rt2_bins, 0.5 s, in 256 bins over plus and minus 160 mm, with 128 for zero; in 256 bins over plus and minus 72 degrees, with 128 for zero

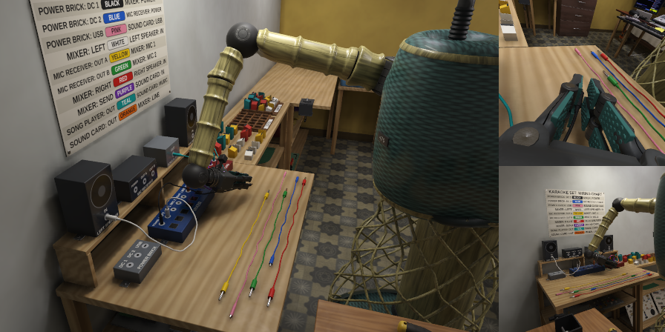R 564 -275 72, -78 -47 -41, -50 87 -4, 11. Base. Camera 741 909 762, -14 -87 -46, -99 15 2

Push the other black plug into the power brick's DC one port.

0 175 193 171 121 92 134 243 128 128 128
